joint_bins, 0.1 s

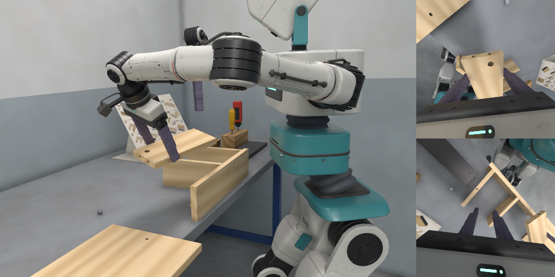R joints 103 60 -74 115 -66 106 54, 362 -239 263, -3 13 -99, -12 98 13, 42. L joints 104 35 -102 80 -48 81 -100, 474 94 193, -25 -44 -86, 65 -74 19, 100. Torso joints 314. Base. Camera 387 1010 420, -4 -98 -21, -100 5 -3

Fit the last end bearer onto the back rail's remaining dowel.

126 126 130 127 129 127 115 84 129 129 133 126 133 132 116 179 128 128 128 128
